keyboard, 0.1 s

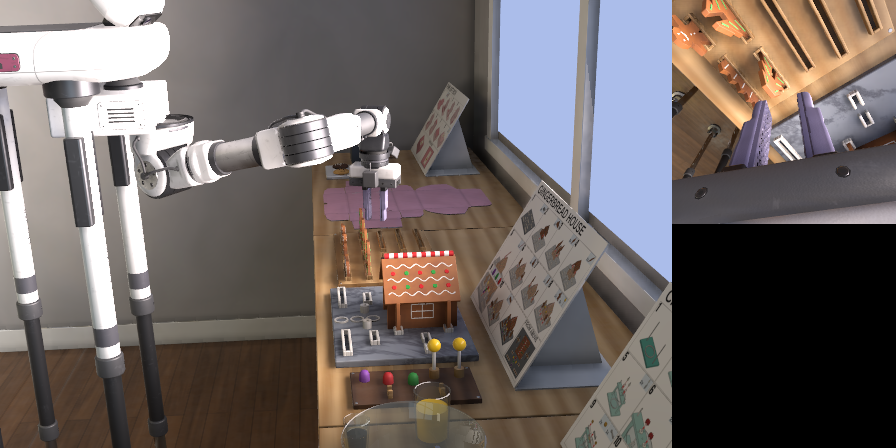R 72 571 1885, 0 100 0, 94 0 -34, 25. Base. Camera 1529, -1 30 95, 100 4 0

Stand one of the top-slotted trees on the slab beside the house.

> a5 f3 w17 q4
